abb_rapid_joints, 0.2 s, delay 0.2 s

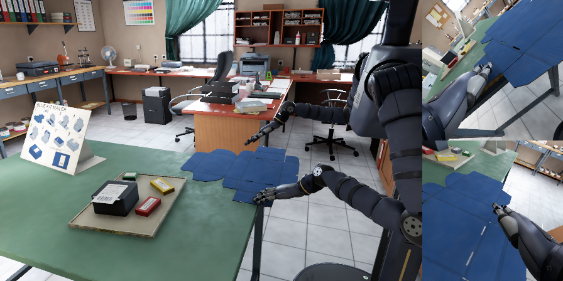R joints -1 39 -9 112 46 -64 25, 458 -246 873, -11 35 -93, 99 5 -10, 29, tips 56 104 74, 27 143 97, 4 153 103, -18 145 98, -40 121 88. L joints -18 36 -39 126 -20 -58 53, 327 150 803, 12 -1 -99, -99 12 -12, 27, tips 55 -104 74, 27 -143 97, 8 -149 106, -18 -145 98, -40 -123 85. Torso joints 780. Base. Camera 258 1043 1425, 33 -87 -37, -94 -35 -1
T_ROB_R: MoveAbsJ [-1.4,39.0,-9.1,111.8,45.7,-64.2,24.5], vmax, fine, tool0;
T_ROB_R: g_MoveTo 29.3;
T_ROB_R: Set_thumb [55.8,103.8,74.4];
T_ROB_R: Set_index [26.8,143.3,97.0];
T_ROB_R: Set_middle [4.2,152.8,102.7];
T_ROB_R: Set_ring [-17.8,144.6,97.8];
T_ROB_R: Set_little [-39.5,120.8,88.0];
T_ROB_L: MoveAbsJ [-18.5,36.2,-39.0,125.8,-20.0,-57.7,53.0], vmax, fine, tool0;
T_ROB_L: g_MoveTo 27.1;
T_ROB_L: Set_thumb [55.3,-103.9,74.1];
T_ROB_L: Set_index [26.8,-143.1,96.9];
T_ROB_L: Set_middle [8.0,-148.9,106.0];
T_ROB_L: Set_ring [-18.1,-144.5,97.7];
T_ROB_L: Set_little [-40.3,-123.1,84.9];
Set_torso [779.9];
Set_base [0.0,0.0,0.0];

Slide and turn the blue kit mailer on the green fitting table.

T_ROB_R: MoveAbsJ [11.0,41.0,-1.5,95.2,63.0,-76.8,34.2], vmax, fine, tool0;
T_ROB_R: g_MoveTo 28.9;
T_ROB_R: Set_thumb [55.6,103.8,74.4];
T_ROB_R: Set_index [26.8,143.2,97.2];
T_ROB_R: Set_middle [4.2,152.6,102.9];
T_ROB_R: Set_little [-39.2,122.2,85.5];
T_ROB_L: MoveAbsJ [-14.2,26.8,-45.2,124.2,-25.8,-63.3,50.5], vmax, fine, tool0;
T_ROB_L: g_MoveTo 21.9;
T_ROB_L: Set_thumb [55.4,-103.9,74.0];
T_ROB_L: Set_index [26.6,-143.4,96.8];
T_ROB_L: Set_middle [10.5,-137.2,117.4];
T_ROB_L: Set_ring [-17.4,-144.3,97.0];
T_ROB_L: Set_little [-40.4,-123.1,84.9];
